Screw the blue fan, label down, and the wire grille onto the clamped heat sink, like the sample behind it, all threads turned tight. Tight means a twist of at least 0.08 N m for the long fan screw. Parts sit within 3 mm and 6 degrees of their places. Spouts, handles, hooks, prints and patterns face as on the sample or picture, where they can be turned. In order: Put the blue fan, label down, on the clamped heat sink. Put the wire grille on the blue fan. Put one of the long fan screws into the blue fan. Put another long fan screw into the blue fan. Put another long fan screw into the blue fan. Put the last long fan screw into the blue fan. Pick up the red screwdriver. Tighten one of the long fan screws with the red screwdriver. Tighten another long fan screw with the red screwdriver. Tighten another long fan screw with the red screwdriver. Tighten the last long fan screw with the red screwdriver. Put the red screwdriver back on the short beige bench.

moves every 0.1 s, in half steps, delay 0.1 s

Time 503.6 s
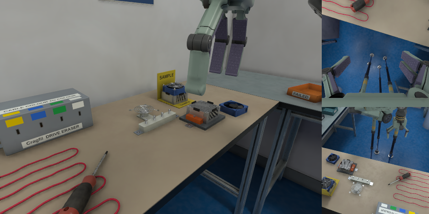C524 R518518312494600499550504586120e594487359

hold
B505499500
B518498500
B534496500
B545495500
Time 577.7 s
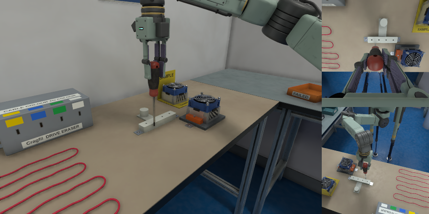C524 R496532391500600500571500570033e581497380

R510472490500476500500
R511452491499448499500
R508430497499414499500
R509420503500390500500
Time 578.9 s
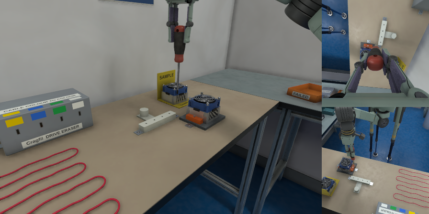C524 R518508405499600500414499552033e594488377

R542514531501392499500e526508505
R522516518501418499500e514512505
R507510507501450499500e504510504
R501506501500480500500e500504503
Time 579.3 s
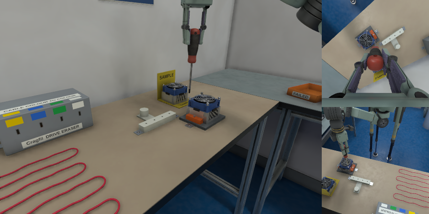C524 R528510412500600501402500478033e601490377

hold
R501500499500500500500
hold
R499500499
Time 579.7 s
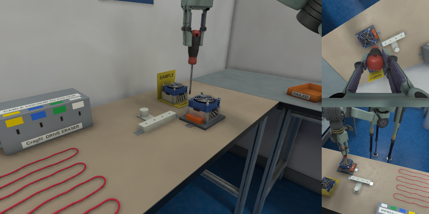C524 R528511412500600501405500470033e601491378

R499504499
R499508499
R501510499
R500510500
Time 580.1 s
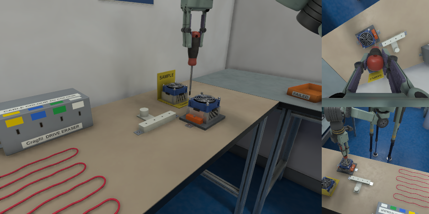C524 R528512412500600501405500469033e601491378

R500510500
R500512500
R500512500
R500512500
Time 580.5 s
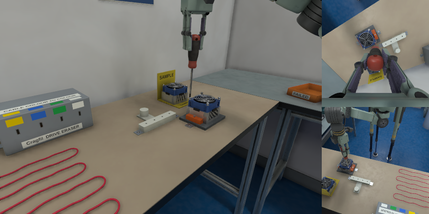C524 R528514412500600500405500470033e602492378

R499500501
hold
hold
hold
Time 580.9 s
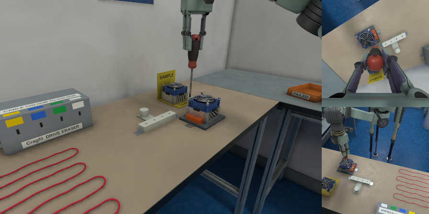C524 R528514412500600500405500470033e602492378

hold
hold
R500502500
R499504501500508500500
R500506503500548500500
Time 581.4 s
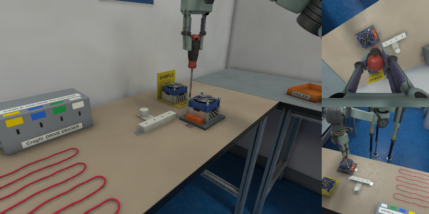C524 R528514412500600500405500470033e602492378

R500506503500594500500
R501506501500620500500
R500506500500626500500
R500506500500626500500
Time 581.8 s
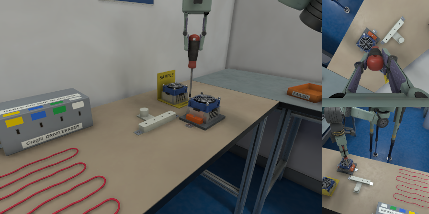C524 R528514412500600500403500524033e603489377

R500506500500628500500
R501506501500628500500
R500506500500628500500e505488491
R500506500500628500500
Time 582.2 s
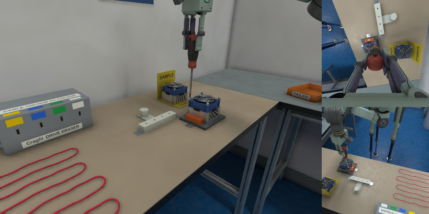C524 R528514412500600500457500590033e604484374

R500506500500626500500e501504501
R500506500500626500500
R500506500500628500500e502508504
R500506500499630501500
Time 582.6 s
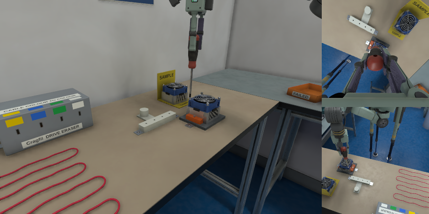C524 R528514412500600500543500590033e604483373

R500506500499630501500e503508506
R500506500499626501500e503502503
R500506500497628500500e500508506
R499506501499630501500e500500500
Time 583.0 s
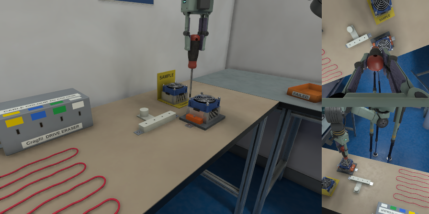C524 R528514412500600501599500512033e604483373

R499506501499628501500e499506504
R499506501499628501500e500500500
R499506501499620501500e500508506
R500506500499576501500
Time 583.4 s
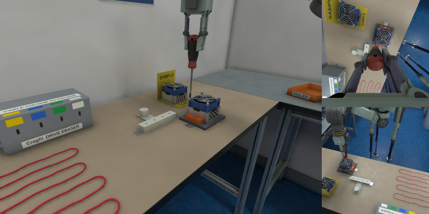C524 R528514412500600501578500438033e604483373

R500506500499532501500
hold
hold
R499498501
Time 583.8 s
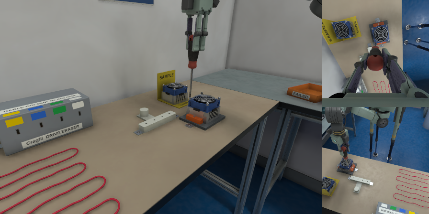C524 R528514412500600501553501415033e604484373

R499490501499494501500
R499488501500452500500
R500492500500406500500
R501500501500380500500
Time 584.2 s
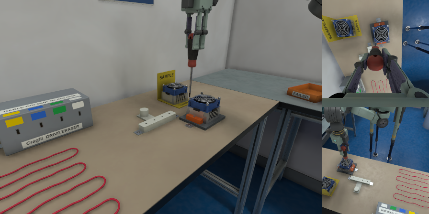C524 R528513412500600500570500429033e603485374

R501502501500376500500
R500500500500374500500
R499498499500372500500
R500500500500374500500
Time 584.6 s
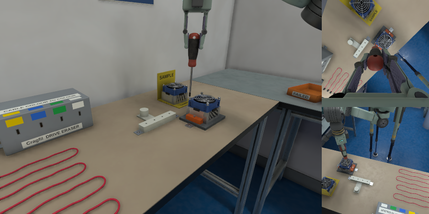C524 R528513412500600500600500498033e602489377

R501500499501376499500
R500500500500376500500e497506503
R500500500500374500500e500498500
R500498500500372500500e501496499
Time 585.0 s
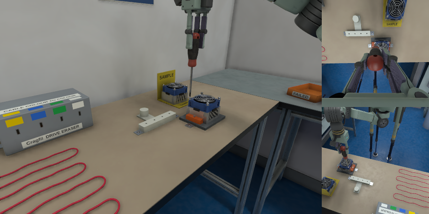C524 R528513412500600500555500583033e601493378

R501500499500374500500e501498499
R500500500500374500500e500500500
R501500501500376500500e500500500
R500498500500376500500e500500500
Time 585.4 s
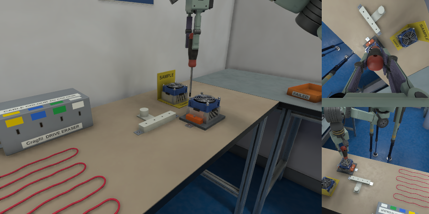C524 R528513412500600500480500598033e601492378

R500500500500374500500e500500500
R500500500500374500500e500500500
R500500500500374500500e501500499
R500498500500374500500e501500499
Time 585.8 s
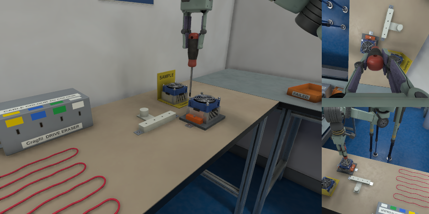C524 R528513412500600500411500546033e601492378

R500498500500374500500e500500500
R500500500500374500500e500500500
R500502500500380500500e501500499
R500506500500422500500
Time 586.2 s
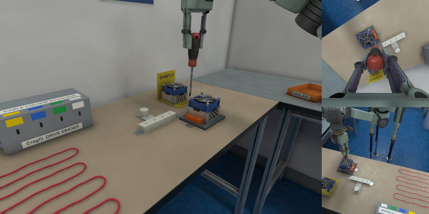C524 R528513412500600500414500450033e601492378

R500512500500478500500
R500510500500544500500
R500506500500594500500
R500504500500620500500
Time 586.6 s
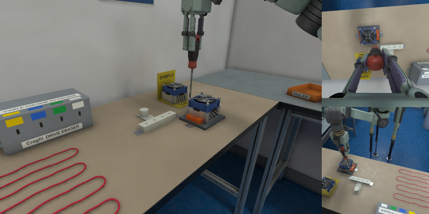C524 R528514412500600500414500449033e602492378

R500504500500628500500
R500504500500628500500
R500504500500628500500
R500504500500626500500e508468480
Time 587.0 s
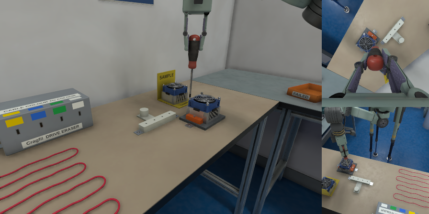C524 R528514412500600500406500534033e604487375

R500504500500628500500
R499504501500626500500e500490494
R499504501499626499500e499502501
R499504501500626500500e499506504
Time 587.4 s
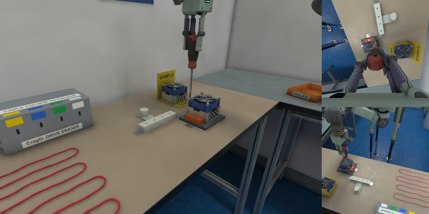C524 R528514412500600500468500595033e604483373

R500504500500628500500e503500500
R500504500500624500500e501504501
R499504501500624500500e500500500
R499504501500626500500e499504501
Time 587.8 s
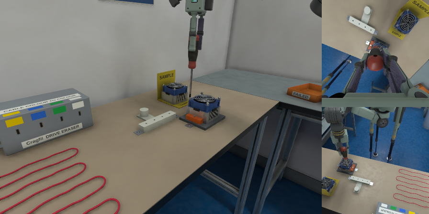C524 R528514412500600500544500590033e604483373

R499504501500626500500e500500500
R500504500500628500500e501502501
R500504500500626500500e503500500
R500504500500626500500e501504501
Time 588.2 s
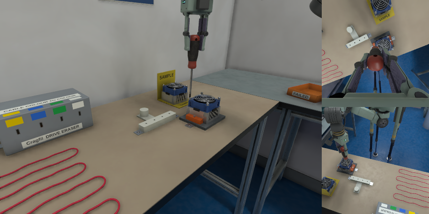C524 R528514412500600500599500511033e604483373

R499504501500628500500e500500500
R499504501500624500500e500504503
R499504501500618500500
R501504501500578500500
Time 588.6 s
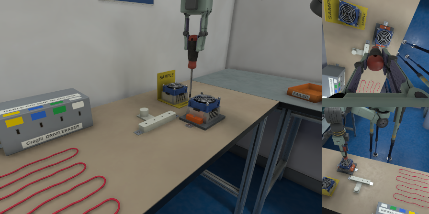C524 R528514412500600500578500438033e604483373

hold
R500504500500506500500
hold
hold
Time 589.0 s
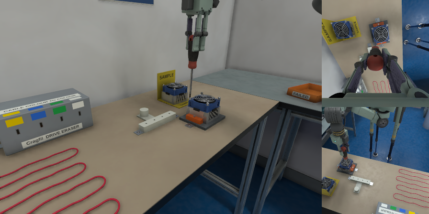C524 R528515412500600500553500415033e604482372

R500496500
R501490501500492500500
R500490500500452500500
R500494500500406500500
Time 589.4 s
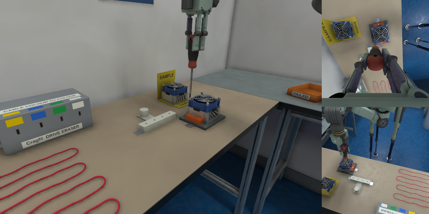C524 R528514412500600500554500416033e604482372

R497498500500378500500
R500500500500374500500
R499500499500372500500
R500500500500374500500
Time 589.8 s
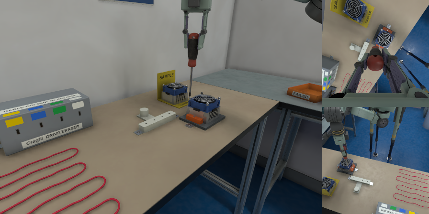C524 R528513412500600500599500487033e603488376

R500500500500374500500
R500500500500376500500
R501500499500376500500
R500500500500374500500e496510504
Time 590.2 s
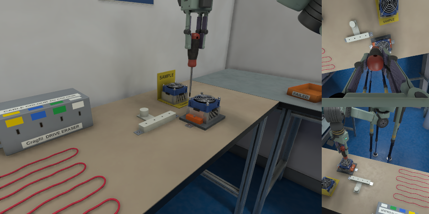C524 R528513412500600500579500561033e602491378

R500500500500376500500e497500500
R500498500500374500500e499496499
R500498500500374500500e500498500
R501500501500372500500e500500500
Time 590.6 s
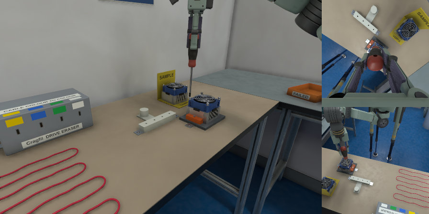C524 R528513412500600500491500600033e601493378

R500500500500376500500e501500499
R500500500500376500500e501500499
R500498500500372500500e501498499
R500500500500374500500e500500500
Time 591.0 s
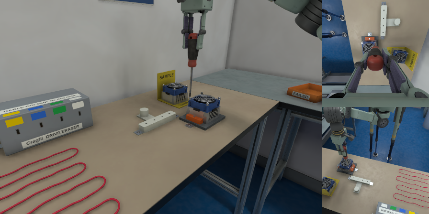C524 R528513412500600500417500556033e601492378

R500500500500372500500e500500500
R500500500500376500500e500502500
R500498500500376500500e497500500
R500500500500382500500e501500499
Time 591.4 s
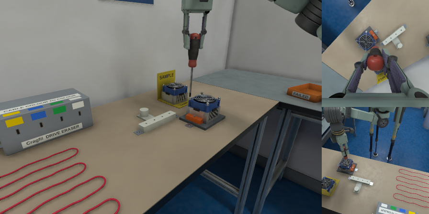C524 R528513412500600500405500470033e601493379

R500506500500424500500
R500512500500476500500
R500510500500544500500
R500506500500594500500
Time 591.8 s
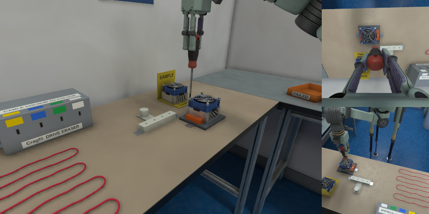C524 R528514412500600500426500433033e602493379

R500506500500622500500
R500504500500628500500
R500504500500626500500
R500504500500628500500
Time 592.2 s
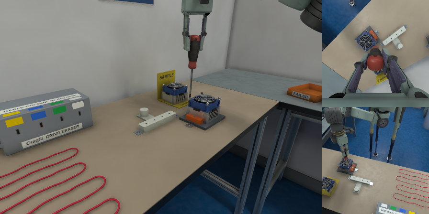C524 R528515412500600500401500512033e603488376

R500504500500626500500e506468481
R500504500500626500500
R500504500500628500500e501488493
R499504501499628499500e499500499
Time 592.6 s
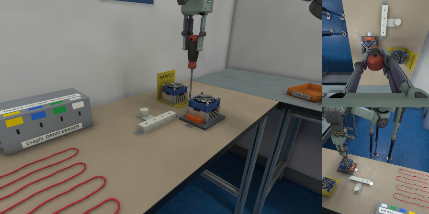C524 R528515412500600500438500578033e604483373

R499504501499626499500e497506503
R500504500500626500500e501502501
R499504499500626500500e503504503
R500504500500626500500e500500500
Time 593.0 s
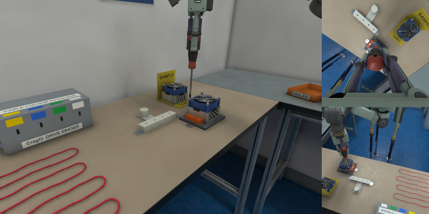C524 R528515412500600500523500597033e604484373

R499504501500626500500e499504501
R499504501500628500500e500502500
R499504501500628500500e500504503
R500504500500628500500e503500500
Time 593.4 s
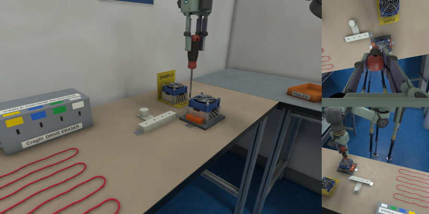C524 R528515412500600500590500544033e604484373

R500504500500624500500e501502501
R499504501500628500500e501500499
R499504501500626500500e497504503
R500504503500618500500
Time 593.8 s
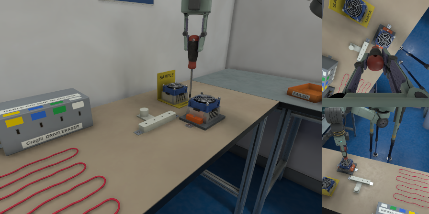C524 R528515412500600500590500456033e604483373

R501504501500578500500
R501504501500532500500
R500504500500506500500
hold
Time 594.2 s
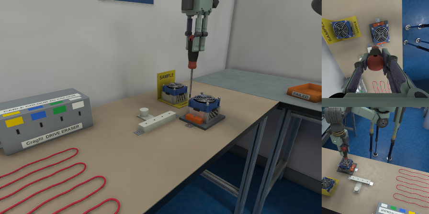C524 R528515412500600500553500415033e604482372

R500502500
R500496500500500500500
R500490500500492500500
R500490500500452500500
R500494500500406500500
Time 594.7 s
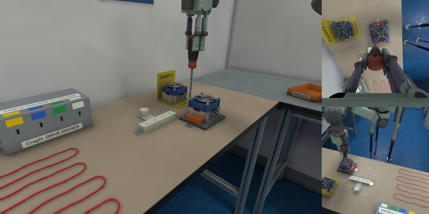C524 R528514412500600500556500417033e604482373

R499498501500378500500
R500500500500374500500
R499500499500374500500
R499500499500376500500
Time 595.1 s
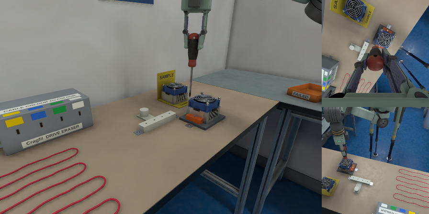C524 R528513412500600500599500487033e603488376

R500500500500374500500
R500500500500376500500
R501500499500374500500
R500500500500374500500e496508504
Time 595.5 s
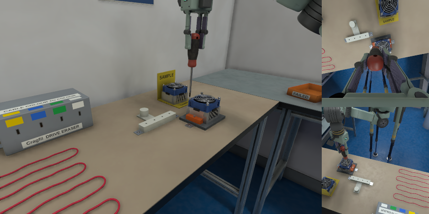C524 R528513412500600500572500569033e601493379

R500500500500376500500e500500500
R500498500500376500500e503496497
R501498499500372500500e501498499
R501500501500376500500e500500500
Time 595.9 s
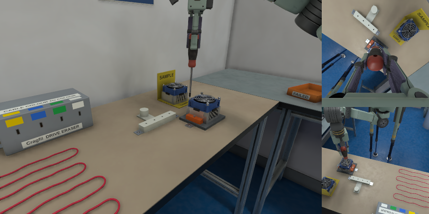C524 R528513412500600500491500600033e601493378

R500500500500376500500e500500500
R500500500500376500500e500500500
R500500500500372500500e500500500
R501498501500372500500e500500500
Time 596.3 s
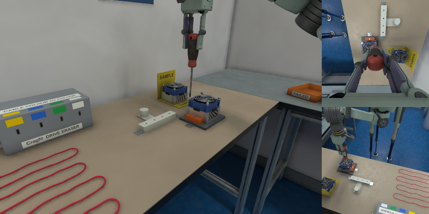C524 R528513412500600500424500565033e601493379

R500498500500372500500e500500500
R500500500500374500500e500500500
R500500500500376500500e500500500
R500500500500382500500e500500500
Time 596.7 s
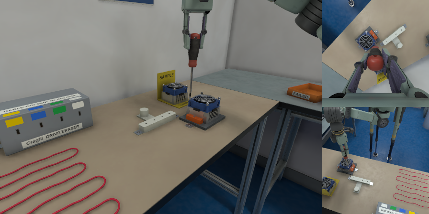C524 R528513412500600500402500481033e601493379

R500506500500422500500
R500512500500476500500
R500510500500544500500
R500506500500594500500
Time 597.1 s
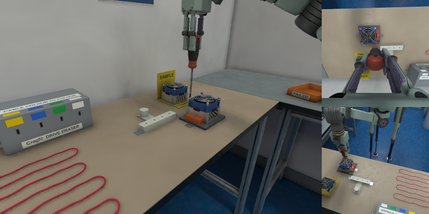C524 R528514412500600500426500433033e602494379

R500504500500620500500
R500504500500628500500
R500504500500628500500e505468483
R500504500500628500500
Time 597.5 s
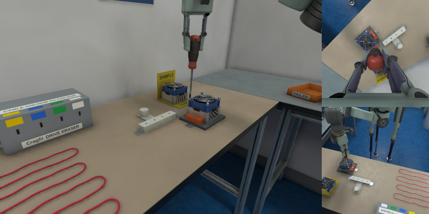C524 R528515412500600500400500500033e603490377

R500504500500628500500
R499504501499630499500
R499504501499628499500e498492496
R500504500500624500500e500500500
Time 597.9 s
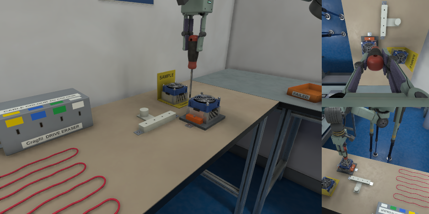C524 R528515412500600500439500579033e604484373

R500504500500626500500e500506503
R500504500500628500500e500500500
R499504501500628500500e500504503
R500504500500626500500e500500500
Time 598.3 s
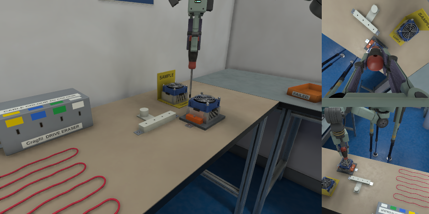C524 R528515412500600500533500594033e604484373

R499504501500628500500e500504503
R499504501500628500500e500500500
R499504501500626500500e500504503
R500504500500628500500e504502498
